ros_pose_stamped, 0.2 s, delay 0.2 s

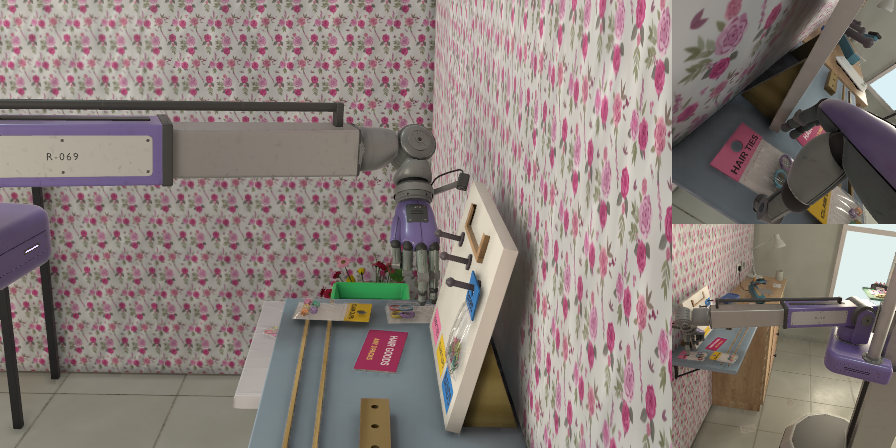R 755 254 48, 0 0 -100, 22 -98 0, 82, tips 15 -1 122, 24 95 121, 7 96 123, -9 31 78, -19 32 70. Base. Camera 905 -1092 552, -20 94 -28, 98 21 0
pose: {position: {x: 0.7553, y: 0.2536, z: 0.0482}, orientation: {x: -0.994, y: -0.110, z: 0.000, w: 0.000}}
gripper: {position: 0.0815}
thumb: {thumb_x: 0.0154, thumb_y: -0.0007, thumb_z: 0.1219}
index: {index_x: 0.0241, index_y: 0.0954, index_z: 0.1213}
middle: {middle_x: 0.0066, middle_y: 0.0963, middle_z: 0.1226}
ring: {ring_x: -0.0089, ring_y: 0.0308, ring_z: 0.0779}
little: {little_x: -0.0188, little_y: 0.0323, little_z: 0.0701}
base: {forward: 0.0000, left: 0.0000, turn_left: 0.000}

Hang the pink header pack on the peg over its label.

pose: {position: {x: 0.7552, y: 0.2518, z: 0.0477}, orientation: {x: -0.994, y: -0.111, z: 0.000, w: 0.002}}
gripper: {position: 0.0817}
thumb: {thumb_x: 0.0153, thumb_y: -0.0008, thumb_z: 0.1219}
middle: {middle_x: 0.0066, middle_y: 0.0961, middle_z: 0.1223}
ring: {ring_x: -0.0089, ring_y: 0.0307, ring_z: 0.0774}
little: {little_x: -0.0183, little_y: 0.0326, little_z: 0.0706}
base: {forward: 0.0002, left: 0.0000, turn_left: 0.000}
